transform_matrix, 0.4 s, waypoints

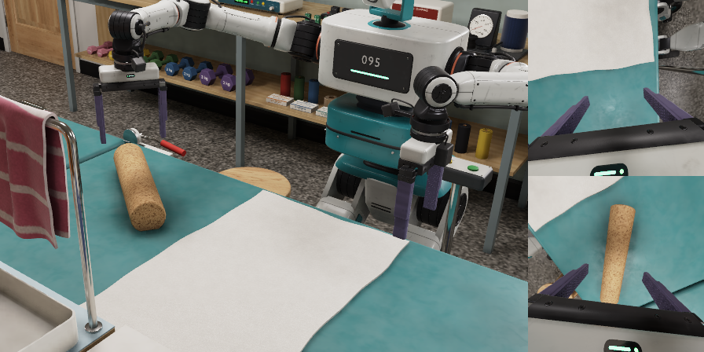R 525 -412 168, 0 -1 -100, 81 -58 0, 128. L 451 276 157, 0 0 -100, -100 -1 0, 128. Base. Camera 1502 666 775, -73 -52 -45, -59 81 2
right matrix: 0.585 0.811 0.001 0.525 0.811 -0.585 -0.005 -0.412 -0.004 0.004 -1.000 0.168; gripper: 0.128
left matrix: 0.007 -1.000 0.004 0.451 -1.000 -0.007 -0.001 0.276 0.001 -0.004 -1.000 0.157; gripper: 0.128
base: 0.000 0.000 0.000

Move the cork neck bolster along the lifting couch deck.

right matrix: 0.585 0.811 -0.001 0.525 0.811 -0.585 -0.004 -0.412 -0.003 0.001 -1.000 0.025
left matrix: 0.007 -1.000 0.004 0.451 -1.000 -0.007 0.000 0.275 0.000 -0.004 -1.000 0.157
